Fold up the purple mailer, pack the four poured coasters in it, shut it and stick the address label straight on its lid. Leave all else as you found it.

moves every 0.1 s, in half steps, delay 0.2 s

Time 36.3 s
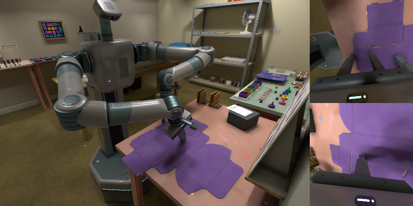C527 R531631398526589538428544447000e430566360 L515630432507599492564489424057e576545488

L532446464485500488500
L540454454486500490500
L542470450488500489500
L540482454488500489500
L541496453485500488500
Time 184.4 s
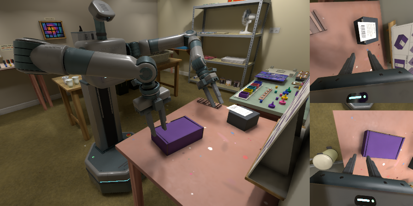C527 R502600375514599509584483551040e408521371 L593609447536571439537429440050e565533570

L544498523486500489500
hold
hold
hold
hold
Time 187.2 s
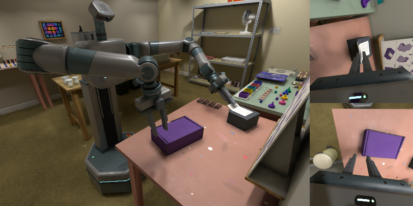C527 R502600375515599509584483551040e408521371 L611610446542558430529418450000e566540571

hold
hold
L497486499
L499472498e500482491
L500450496e498464492
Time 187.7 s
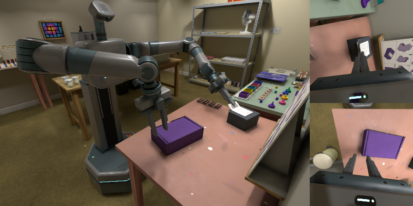C527 R502600375515599509584483551040e408521371 L611610446542558430529418450000e566540571

L501432493e497448488
L496412486e495438485
L483404479e493436481
L449420467e495452476
L412450455e499478470
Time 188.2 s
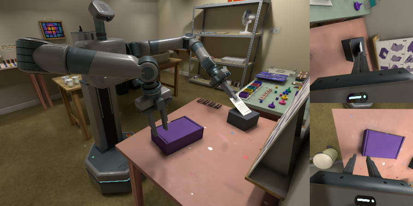C527 R502600375515599509584483552040e408521371 L611596444542558430529418450000e565530570

L382478448e503502461
L370494445e505512451
L365498445e505510440
L362500444e502506426
L362500444e500508416
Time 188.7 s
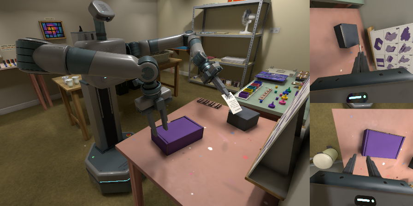C527 R502600375515599509584483551040e408521371 L586591432542558430529418450000e565528563

L362502444e497504410
L363502445e492506400
L363500445e488502395
L363500445e483502389
L363502445e475500381
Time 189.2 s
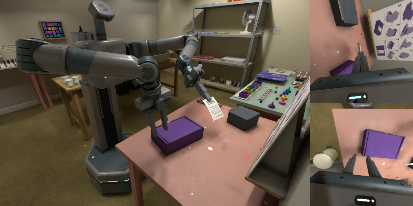C527 R502600375515599509584483551040e408521371 L561591422542558430529418450000e564529544

L363502445e468500376
L364502447e460504373
L366500446e453504374
L372502450e450504382
L392502459
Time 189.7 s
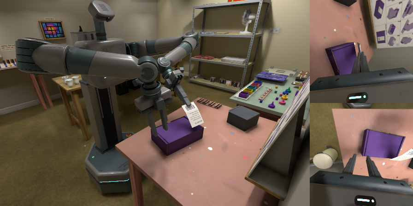C527 R502600374515599509584483551040e408521371 L530592409542558430529418450000e557529519

L418500468
L452498483498500501500
L477498493
hold
hold
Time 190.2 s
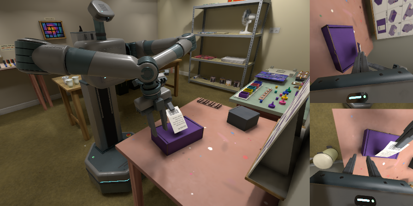C527 R502600374515599509584483551040e408521371 L517592403542558430530418451000e550529504

hold
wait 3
L503498505
hold
hold
hold
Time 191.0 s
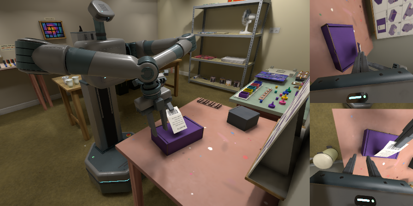C527 R502600374515599509584483551040e408521371 L517592403542558430530418451000e550529504

hold
L502512499
R502498504 L505524497
R513500514499500503500 L505532497
R529504524496500506500 L504532500
R548510541494502510500 L498530510
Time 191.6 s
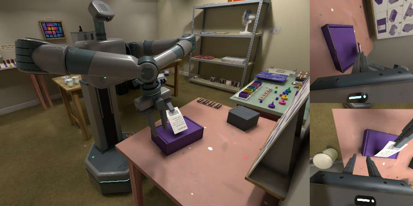C527 R503600375515599509584483551040e408521372 L518595403542558430530418451000e550532504

R564514551493502512500 L492530520
R573516560491502513500 L488534526e502524499
R576514561492502515500 L487538524
R566514555491502513500 L488542521
R555514547492502511500 L488544517
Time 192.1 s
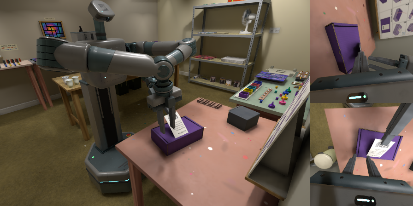C527 R515603384506600504586493551040e427521380 L517603406542558430530418451000e551537504

R538524533494500507500 L493544512
R525534524495500504500 L494540510
R512548512e532526516 L496528506
R504554505
R501548502 L498502501
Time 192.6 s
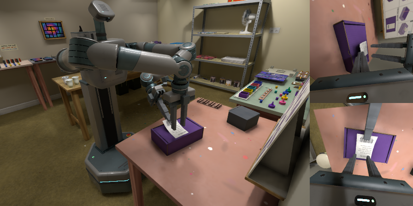C527 R524608391500600500586500551040e440524387 L515611408542558430530418451000e551544503

R498538501
hold
R498508501
hold
hold
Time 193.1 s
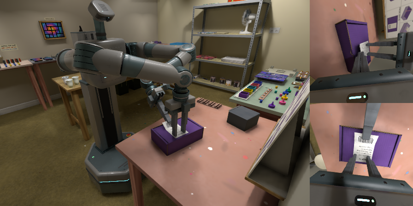C527 R524616391500600500586500551040e441527387 L515612408542557430529418451000e551545503

L498498501502500499510
L498498501502500499508
hold
hold
hold
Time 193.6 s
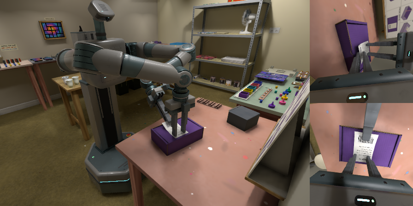C527 R524616391500600499586500551040e441527387 L515612408542558430529418450006e550544503

hold
hold
hold
L494490512
L487482524
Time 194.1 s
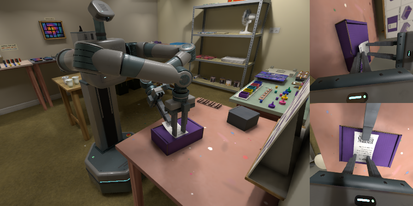C527 R524616391500600499586500551040e441527387 L515612408542558430529418450006e550544503

L484476532
L488474535
L502476532504500503500e514474524
R498506501 L524478531507500506500e522462541
R498496501 L553476537513500509500
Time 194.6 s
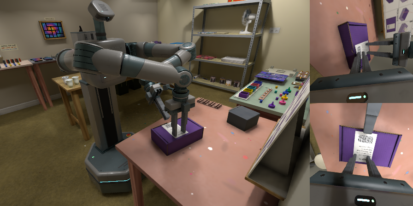C527 R524616391500600499586500551040e441527387 L513608414542558430529419450006e552542505

R497484504 L580472546519500511500
R494480510 L596466554524500513500
R489478519 L603460559527502516500
R479484534 L604458561527500516500e525426614
R472492544 L604458561526500517500
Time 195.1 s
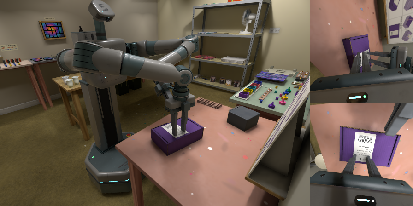C527 R523613393500600500586500551040e441525387 L531602424536572440536431438006e559530523

R473502542 L604460559526500517500
R481510529 L601462558526500517500
R488520517 L586466550522500514500
R494526507 L565474538518500509500
R496520502 L537484522512500506500
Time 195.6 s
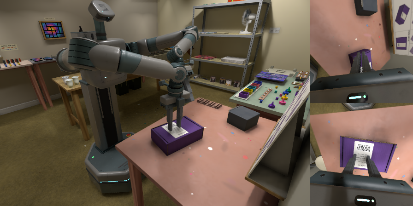C527 R520615399500600499586500551040e438524386 L550595435527584453543446428006e562518544

L516492510
R497494499
R496484502
R493478508 L500498500
R487476519
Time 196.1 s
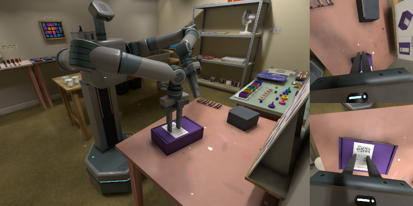C527 R519616399500600500586500551040e438524386 L555593438525587457544451425006e562517547

R478484533
R472492544
R473504542
R481512529
R488522517
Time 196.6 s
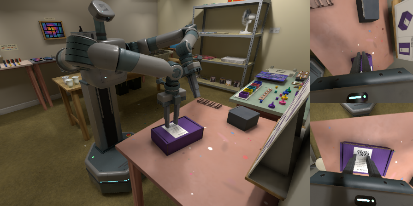C527 R515614406500600499586500551040e436521385 L555593438525587457544450425006e562517547

R494526507
R497522504
hold
hold
hold
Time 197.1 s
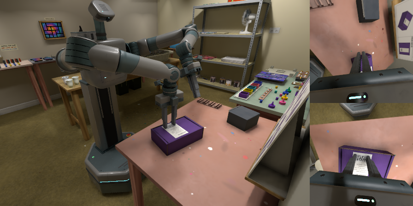C527 R515617408500600499586500551040e437522385 L555593438525587457544450425006e562517547

hold
hold
L497500499
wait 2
R498490501 L499498498500500500540
R495470498 L499498498500500500540
R479440492502500499500e475464494 L498498501500500500540
R457416485 L496496502500500500540
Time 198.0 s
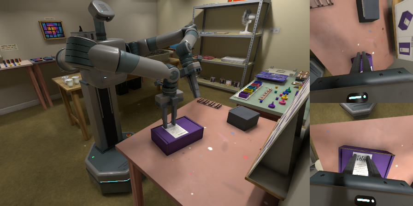C527 R515616408500600500586500551040e436522385 L555593437525587457544451425046e562517546

R427418473503500496500 L495496503499500498540
R403434460504500494500 L496496500499500498518
R386450452506500493500 Le499498494
R381456450506498493500
R384456451505498496500
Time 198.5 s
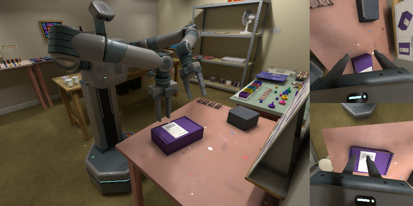C527 R500601402504600501586496551040e418512378 L555593438525587457544450425100e562517547

R390458455505498496500
R409466462 L499498503
R430474474503500496500
R457484485502500499500
hold
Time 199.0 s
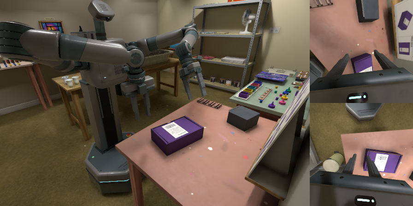C527 R481594393507600504585492551040e393511371 L555593438525587457544450425100e562517547

hold
hold
hold
hold
hold
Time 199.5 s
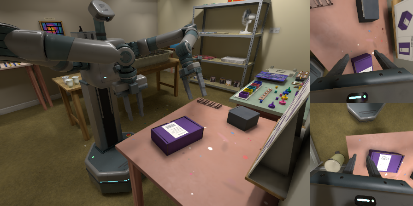C527 R477593392508600505585491551040e390511371 L555593438525587457544450425100e562517546

R501500502 L497496504
hold
hold
R499498503
hold
hold
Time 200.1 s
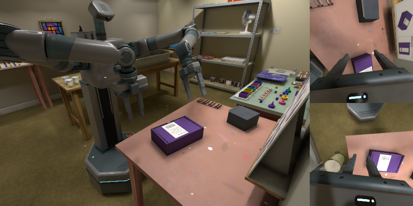C527 R477593392507600505585491551040e390511371 L555593438525587457544450425100e562517547

hold
hold
hold
hold
hold
